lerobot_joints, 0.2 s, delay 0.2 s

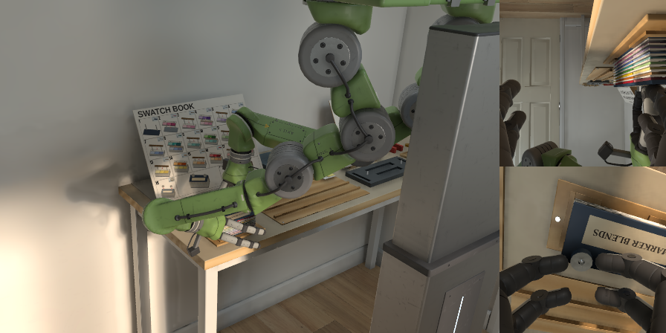R joints -43 17 20 63 138 119 73, 452 141 50, 6 3 -100, -34 94 0, 24, tips 18 -20 131, 18 20 131, -18 19 130, -18 -19 130. L joints 48 -31 74 27 159 159 -111, 321 214 73, 7 -91 -40, 100 7 3, 126, tips 18 72 146, 18 -72 147, -18 -71 147, -18 71 147. Torso joints 773. Base. Camera -591 863 711, 74 -55 -39, -58 -82 4
{"right_j1.pos": -43.0, "right_j2.pos": 16.9, "right_j3.pos": 20.2, "right_j4.pos": 63.2, "right_j5.pos": 138.2, "right_j6.pos": 118.9, "right_j7.pos": 72.9, "right_grip.pos": 19, "right_thumb_x.pos": 18.1, "right_thumb_y.pos": -20.3, "right_thumb_z.pos": 130.8, "right_index_x.pos": 18.4, "right_index_y.pos": 19.6, "right_index_z.pos": 130.8, "right_middle_x.pos": -18.4, "right_middle_y.pos": 19.4, "right_middle_z.pos": 130.4, "right_ring_x.pos": -18.4, "right_ring_y.pos": -19.5, "right_ring_z.pos": 130.4, "left_j1.pos": 47.8, "left_j2.pos": -30.7, "left_j3.pos": 74.0, "left_j4.pos": 26.8, "left_j5.pos": 158.7, "left_j6.pos": 159.1, "left_j7.pos": -111.4, "left_grip.pos": 100, "left_thumb_x.pos": 18.4, "left_thumb_y.pos": 71.8, "left_thumb_z.pos": 146.3, "left_index_x.pos": 18.4, "left_index_y.pos": -71.8, "left_index_z.pos": 146.8, "left_middle_x.pos": -18.4, "left_middle_y.pos": -71.1, "left_middle_z.pos": 146.7, "left_ring_x.pos": -18.4, "left_ring_y.pos": 71.3, "left_ring_z.pos": 146.9, "t1.pos": 773.1, "forward.pos": 0.0, "left.pos": 0.0, "turn_left.pos": 0.0}

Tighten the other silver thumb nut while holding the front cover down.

{"right_j1.pos": -42.9, "right_j2.pos": 17.1, "right_j3.pos": 20.1, "right_j4.pos": 63.0, "right_j5.pos": 138.3, "right_j6.pos": 118.8, "right_j7.pos": 72.9, "right_grip.pos": 11, "right_thumb_x.pos": 18.1, "right_thumb_y.pos": -18.4, "right_thumb_z.pos": 131.0, "right_index_x.pos": 18.4, "right_index_y.pos": 11.6, "right_index_z.pos": 130.9, "right_middle_x.pos": -18.4, "right_middle_y.pos": 11.4, "right_middle_z.pos": 130.5, "right_ring_x.pos": -18.4, "right_ring_y.pos": -11.5, "right_ring_z.pos": 130.5, "left_j1.pos": 47.4, "left_j2.pos": -30.0, "left_j3.pos": 73.4, "left_j4.pos": 26.4, "left_j5.pos": 158.1, "left_j6.pos": 159.1, "left_j7.pos": -110.2, "left_grip.pos": 99, "left_thumb_x.pos": 22.4, "left_thumb_y.pos": 69.5, "left_thumb_z.pos": 146.8, "left_index_x.pos": 18.4, "left_index_y.pos": -71.7, "left_index_z.pos": 146.9, "left_middle_x.pos": -18.4, "left_middle_y.pos": -70.8, "left_middle_z.pos": 146.8, "left_ring_x.pos": -18.4, "left_ring_y.pos": 71.2, "left_ring_z.pos": 147.0, "t1.pos": 772.8, "forward.pos": 0.0, "left.pos": 0.0, "turn_left.pos": 0.0}
